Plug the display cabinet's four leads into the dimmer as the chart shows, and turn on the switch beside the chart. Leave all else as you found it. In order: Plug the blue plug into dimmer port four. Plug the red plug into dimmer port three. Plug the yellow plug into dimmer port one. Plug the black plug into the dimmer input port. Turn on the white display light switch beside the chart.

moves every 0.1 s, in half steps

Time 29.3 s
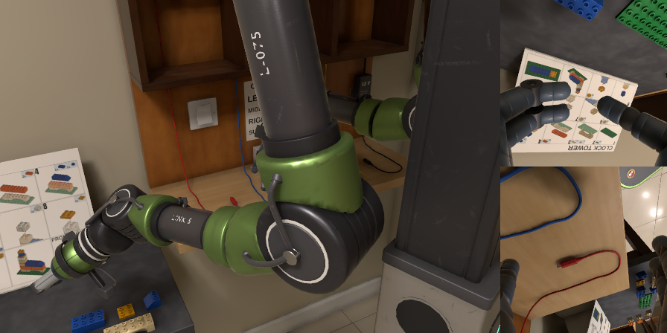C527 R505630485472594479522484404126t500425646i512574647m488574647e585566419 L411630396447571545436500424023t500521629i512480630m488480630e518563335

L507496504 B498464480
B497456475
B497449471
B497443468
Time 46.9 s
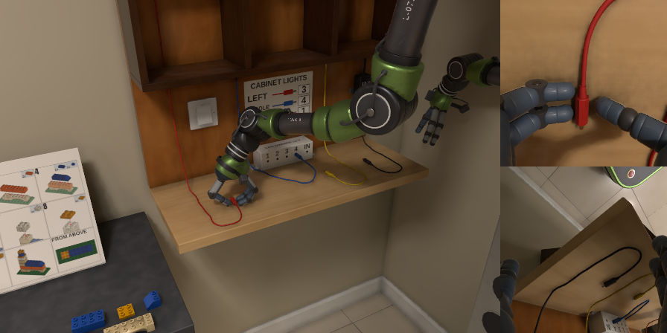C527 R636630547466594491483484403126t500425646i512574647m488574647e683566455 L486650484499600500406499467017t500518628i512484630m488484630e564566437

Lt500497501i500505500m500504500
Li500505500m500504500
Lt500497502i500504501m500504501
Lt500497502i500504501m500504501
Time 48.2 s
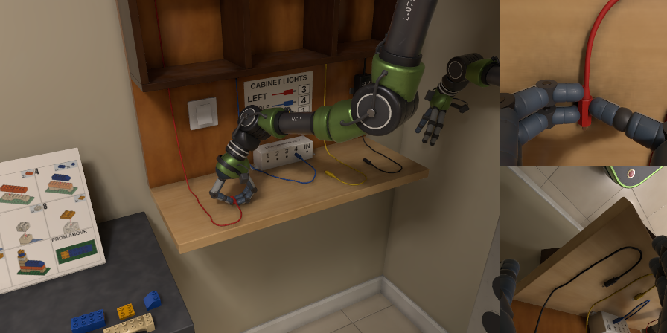C527 R636630547466594491483484403126t500425646i512574647m488574647e683566455 L486649484500600500406500467005t500513626i512492629m488491629e565566436

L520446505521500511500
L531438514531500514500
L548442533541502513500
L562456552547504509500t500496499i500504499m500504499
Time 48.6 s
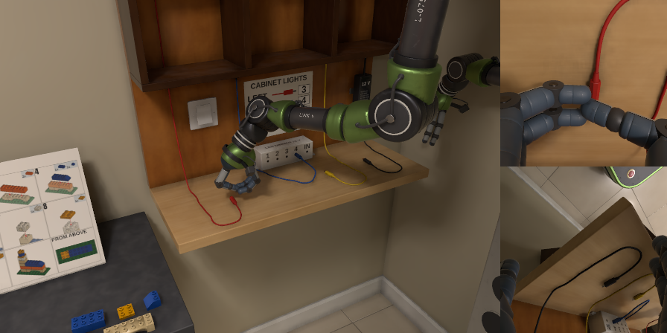C527 R636630547466594491483484403126t500425646i512574647m488574647e683566455 L490641487494599513406499467000t500506623i512497627m488497626e573567429

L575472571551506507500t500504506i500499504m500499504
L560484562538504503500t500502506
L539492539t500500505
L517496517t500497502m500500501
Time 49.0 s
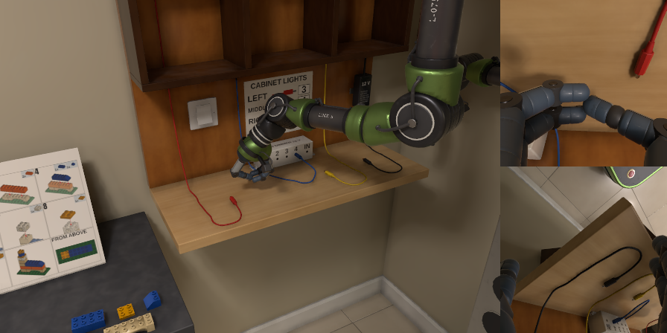C527 R636630547466594491483484403126t500425646i512574647m488574647e683566455 L499637496492594534405503469000t500508629i512496630m488496630e580567423

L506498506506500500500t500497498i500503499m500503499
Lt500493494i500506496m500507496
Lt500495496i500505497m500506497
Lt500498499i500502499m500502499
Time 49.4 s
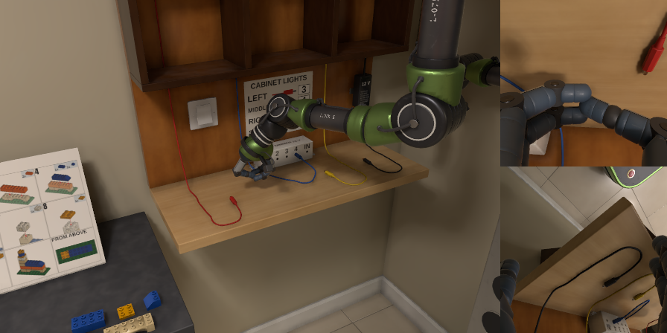C527 R636630547466594491483484403126t500425646i512574647m488574647e683566455 L500637497492593536405503469000t500505628i512498630m488498629e580567422

Lt500501501i500500501m500500501
hold
hold
Li500500499
Lm500500499
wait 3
L483504481492500499500
L464510464486500497500t500503500i500497500m500497500
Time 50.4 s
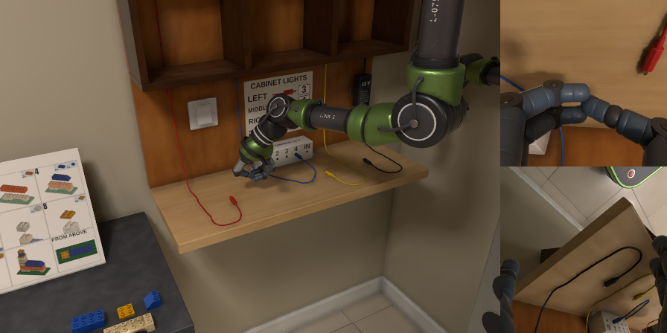C527 R636630547466594491483484403126t500425646i512574647m488574647e683566455 L499637497492593535405504469000t500506629i512497630m488497630e580567422

L440516444476500496500t500510501i500489501m500489501
L427522435470500494500t500514501i500487500m500484501
L434532440463500492500t500512501i500486501
L449540455459498493500i500491500
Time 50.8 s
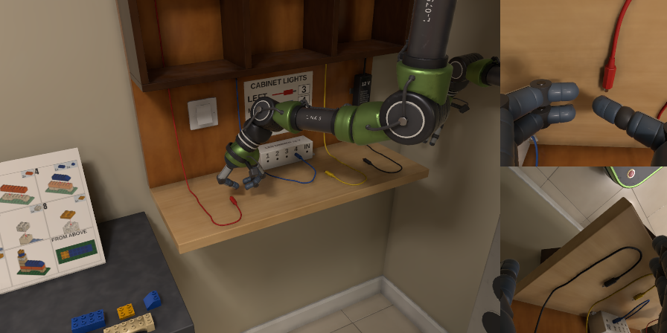C527 R636630547466594491483484403126t500425646i512574647m488574647e683566455 L490640488495597522405502469017t500518630i512485630m488484631e575567428

L470540474461498493500
L485534487468498494500
L496530494478500495500
L500528498486500497500
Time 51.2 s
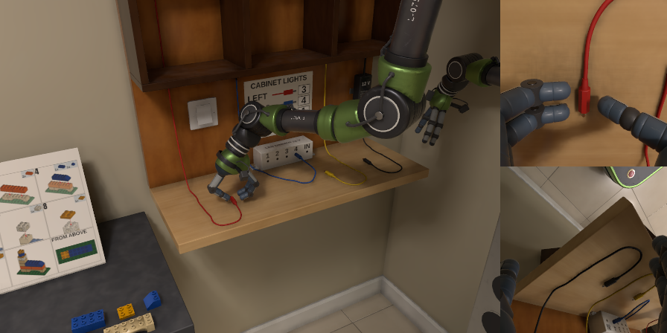C527 R636630547466594491483484403126t500425646i512574647m488574647e683566455 L486646485499600504405500468024t500521630i512480631m488480631e567567434

L502528498
L500526500494500498500
L502520498
hold
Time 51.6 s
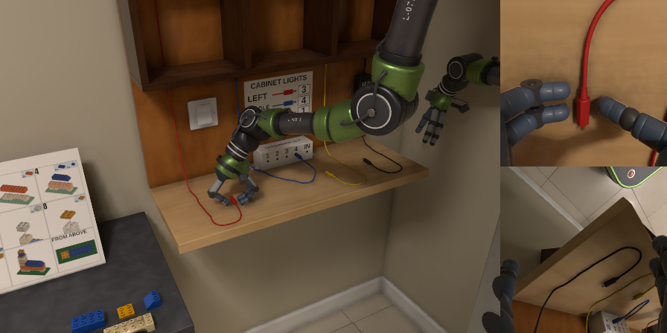C527 R636630547466594491483484403126t500425646i512574647m488574647e683566455 L486650485499600500405500468023t500520629i512480631m488480631e564566437

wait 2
Lt500502502m500499500
hold
Lt500498502i500504500m500504500
Lt500497501i500505500m500505500
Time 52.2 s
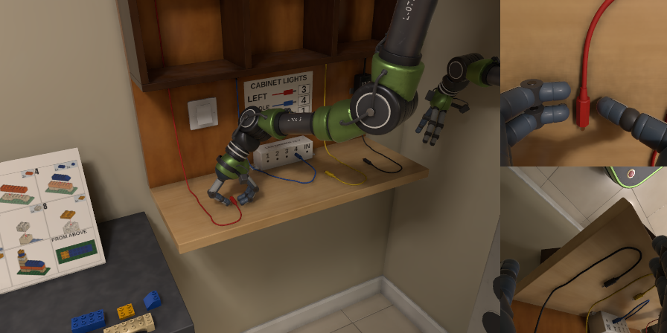C527 R636630547466594491483484403126t500425646i512574647m488574647e683566455 L486650485499600500405499468022t500520628i512481630m488481630e564566437

hold
Lt500496501i500505500m500505500
Li500505500m500505500
Lt500497501i500505500m500505500
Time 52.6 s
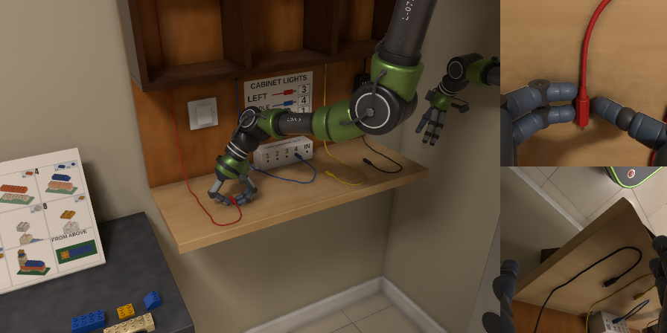C527 R636630547466594491483484403126t500425646i512574647m488574647e683566455 L485650485499600500405499468014t500517628i512486630m488486630e564566437

Lt500497501i500505500m500505500
Lt500497501i500505500m500505500
Lt500502501i500500501m500500501
Lt500497498i500502498m500503498
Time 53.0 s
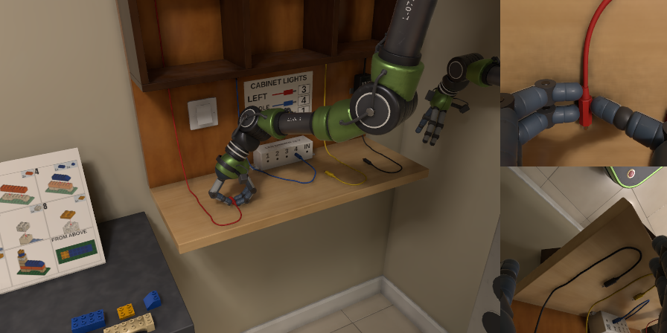C527 R636630547466594491483484403126t500425646i512574647m488574647e683566455 L486650485499600500405499468008t500515628i512490631m488490631e564566437

L504510498t500492496i500507496m500507496
Lt500488494i500509495m500509495
hold
hold
hold
